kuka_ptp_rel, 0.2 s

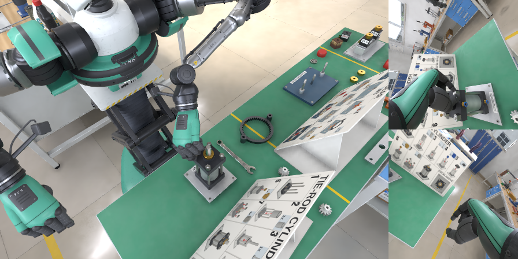R joints 91 102 -73 129 83 -64 25, 418 -365 214, -2 0 -100, 100 9 -2, 11, tips 15 28 124, 15 65 126, 7 44 74, -10 40 66, -21 39 60. L joints 114 32 -109 120 56 -53 36, 462 -25 150, 34 18 -92, -48 88 0, 0, tips 20 -38 122, 16 -59 124, 7 -45 63, -10 -42 56, -22 -41 51. Torso joints 235. Base. Camera 756 -223 733, -50 34 -80, 65 76 -8

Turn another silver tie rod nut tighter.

R: PTP_REL {A1 0.00, A2 0.05, A3 -0.01, A4 0.00, A5 0.04, A6 0.03, A7 -0.05}
R: GRIP(10.9)
L: PTP_REL {A1 0.12, A2 1.28, A3 -0.34, A4 -0.29, A5 2.47, A6 3.68, A7 -6.44}
L: SET_thumb({thumb_x -1.0, thumb_y 0.5, thumb_z 0.7})
L: SET_ring({ring_x -0.3, ring_y -1.2, ring_z -0.7})
